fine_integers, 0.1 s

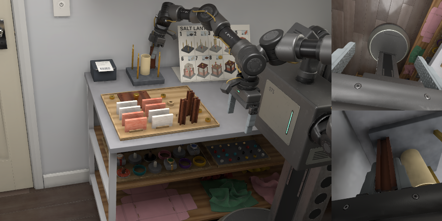R 346 -852 106, 26 0 -97, 1 100 0, 25. L 370 112 307, 0 0 -100, 0 -100 0, 110. Base. Camera 1001 1039 982, -32 -79 -52, -94 33 8
34604,-85220,10596,189,28833,-27,2540,36982,11192,30720,31409,13,-3,11000,0,0,0

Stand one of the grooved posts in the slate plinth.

34616,-85239,10420,191,28838,-37,3640,37001,11213,30708,31406,14,-4,11000,-5,0,1
